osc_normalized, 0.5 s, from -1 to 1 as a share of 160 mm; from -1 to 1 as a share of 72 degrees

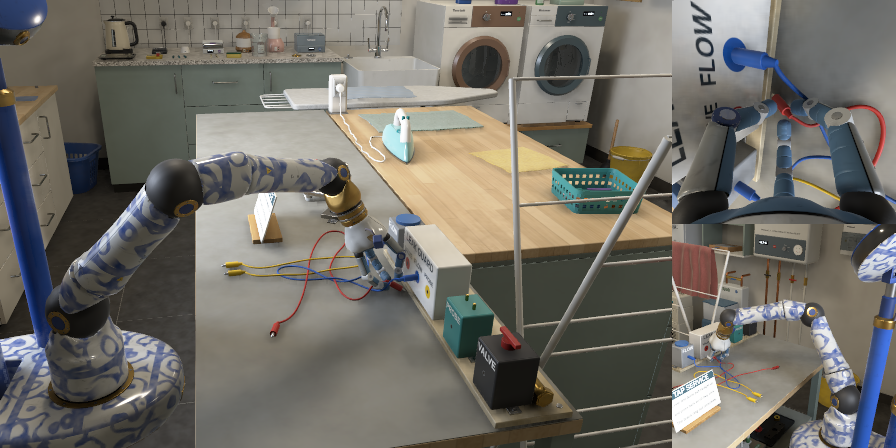R 668 52 27, 47 -16 -87, -82 29 -50, 19, tips 0 -18 147, 15 9 147, -15 9 147. Base. Camera 390 -1007 634, 14 90 -41, 99 -15 2

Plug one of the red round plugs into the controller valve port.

[0.000, 0.000, 0.000, 0.000, 0.000, 0.000, 0.93, 0.000, 0.000, 0.000, -0.135, -0.073, -0.059, 0.145, -0.082, -0.062, 0.000, 0.000, 0.000]
